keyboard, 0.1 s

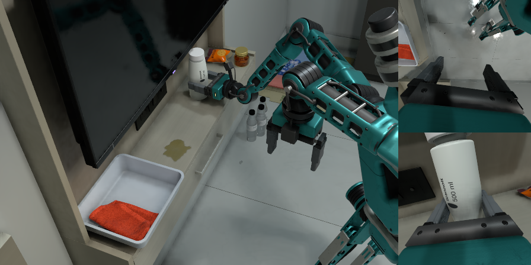R -63 1076 1406, -83 7 55, 55 -1 83, 70. L 169 789 741, 0 100 0, 84 0 -54, 94. Camera 1946, -4 69 72, 100 5 0

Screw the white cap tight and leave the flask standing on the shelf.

R> d4 r5 s3 x16 L> a1 f1 q1
